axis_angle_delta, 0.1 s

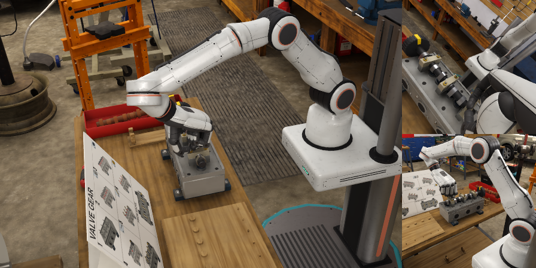R 560 91 151, 0 0 -100, -95 -31 0, 0, tips 24 54 155, 26 79 158, 9 64 89, -15 61 79, -32 60 72. Base. Camera 759 1172 958, -17 -81 -56, -97 24 -5

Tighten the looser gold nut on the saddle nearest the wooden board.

position: 0.0 0.1 0.0; rotation: 0.97 -0.15 -0.17 0.4; thumb: 0.1 0.5 -0.2; index: 0.1 -0.5 -0.2; middle: 0.0 -0.1 0.1; ring: 0.0 0.0 -0.1; little: 0.1 0.0 0.0
base: 0.0 0.0 0.0
